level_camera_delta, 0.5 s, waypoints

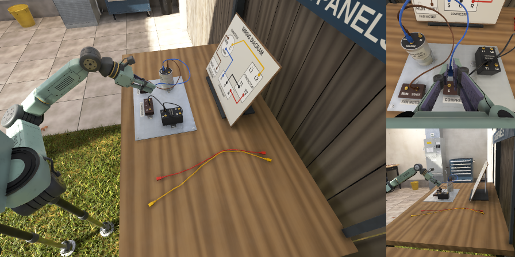R -193 567 680, 72 66 19, 26 -1 -97, 9. Base. Camera 1522, 0 79 62, 100 1 0

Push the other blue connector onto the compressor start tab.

R491534503501506500491 B500500500
